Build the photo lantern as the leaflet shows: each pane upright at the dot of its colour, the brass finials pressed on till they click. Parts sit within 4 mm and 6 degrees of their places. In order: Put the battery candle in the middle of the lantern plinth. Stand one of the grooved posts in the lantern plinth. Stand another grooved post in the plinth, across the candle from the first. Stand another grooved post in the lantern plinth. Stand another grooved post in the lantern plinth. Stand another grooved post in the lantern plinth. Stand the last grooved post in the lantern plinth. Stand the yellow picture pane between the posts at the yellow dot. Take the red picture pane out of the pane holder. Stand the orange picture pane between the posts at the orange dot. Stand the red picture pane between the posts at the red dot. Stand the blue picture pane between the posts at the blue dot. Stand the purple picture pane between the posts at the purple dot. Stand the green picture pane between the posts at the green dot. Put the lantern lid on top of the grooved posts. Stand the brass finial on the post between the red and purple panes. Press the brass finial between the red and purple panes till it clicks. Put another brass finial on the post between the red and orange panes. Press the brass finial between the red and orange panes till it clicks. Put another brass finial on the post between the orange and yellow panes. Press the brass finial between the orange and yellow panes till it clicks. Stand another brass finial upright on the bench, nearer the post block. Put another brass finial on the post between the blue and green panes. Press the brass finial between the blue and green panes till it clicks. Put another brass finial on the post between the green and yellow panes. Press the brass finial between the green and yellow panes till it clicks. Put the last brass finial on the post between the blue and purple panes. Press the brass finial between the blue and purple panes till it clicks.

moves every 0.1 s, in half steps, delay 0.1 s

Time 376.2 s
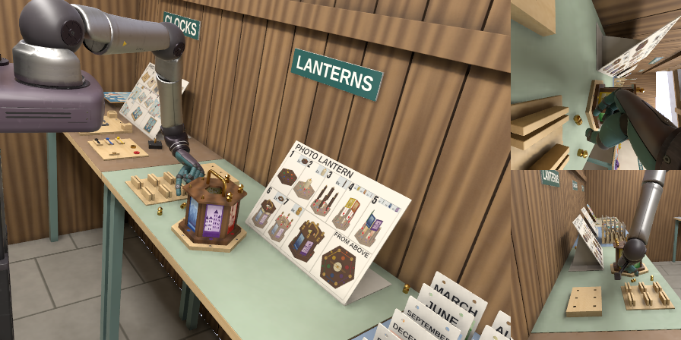C522 R468650552486574434596495474016t515525624i515569625m507543575r490540566l478539560e445535545

R500516498
R502532498500502498500e484536503
R500542498e484548501
R500540498
R500526498
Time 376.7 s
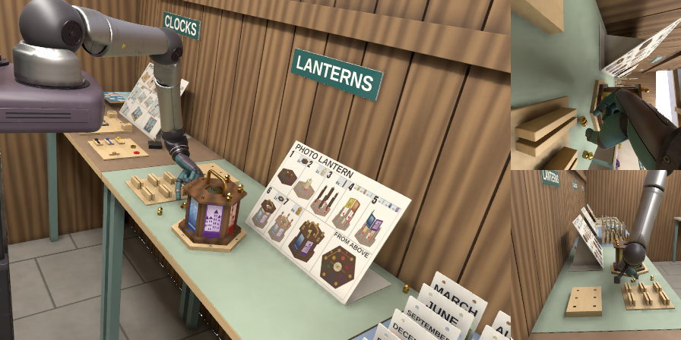C522 R468655553486574434596494473016t515525624i515569625m507543575r490540566l478539560e443542545

hold
R500502498
hold
hold
hold
